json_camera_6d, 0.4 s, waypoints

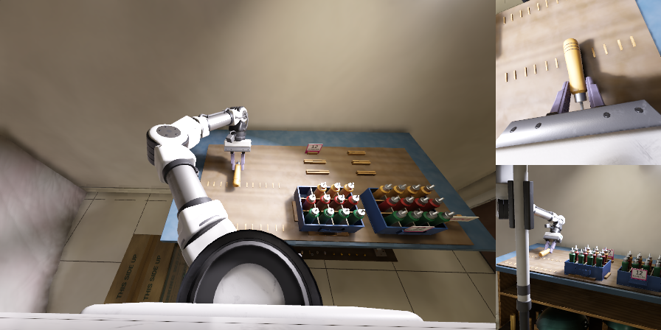R -44 10 763, -1 97 23, -100 -3 6, 29. Base. Camera 1452, 0 -61 -79
{"arm": {"position": [-0.044, 0.010, 0.763], "rotation": [-0.063, 0.227, -0.972, -0.998, -0.025, 0.058], "gripper": 0.029}, "base": [0.000, 0.000, 0.000]}

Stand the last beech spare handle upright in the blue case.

{"arm": {"position": [0.003, -0.006, 0.705], "rotation": [-0.564, 0.332, -0.756, -0.822, -0.137, 0.553], "gripper": 0.018}, "base": [0.000, 0.000, 0.000]}
